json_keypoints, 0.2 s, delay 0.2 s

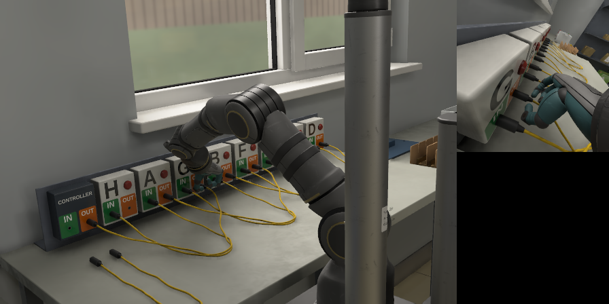R 605 -130 48, 42 -5 -91, -12 -99 -1, 8, tips 14 24 91, 15 54 92, 6 35 60. Base. Camera -393 691 487, 71 -65 -25, -68 -73 -6
{"arm": {"points": [554.8, -125.0, 156.5, 606.3, -116.7, 47.6, 603.0, -144.1, 47.4], "thumb": [14.4, 24.5, 90.9], "index": [15.4, 53.9, 91.7], "middle": [5.6, 35.4, 60.2]}, "base": [0.0, 0.0, 0.000]}

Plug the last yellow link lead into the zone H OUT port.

{"arm": {"points": [524.3, -70.4, 182.3, 575.9, -60.2, 73.3, 572.1, -91.5, 73.1], "thumb": [14.2, 22.6, 90.0], "index": [14.4, 55.9, 91.7], "middle": [5.6, 36.7, 62.1]}, "base": [-0.1, 0.0, 0.000]}
